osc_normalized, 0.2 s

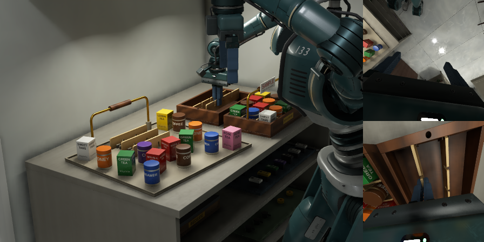R 247 -649 57, 1 0 -100, 78 -63 1, 4. L 334 269 437, 0 0 -100, 0 100 0, 110. Base. Camera 505 1489 776, -5 -94 -35, -100 7 -3

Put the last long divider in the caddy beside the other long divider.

[0.002, 0.000, -0.033, 0.000, 0.000, 0.000, 1.00, 0.000, 0.000, 0.000, 0.000, 0.000, 0.000, -1.00, 0.000, 0.000, 0.000]
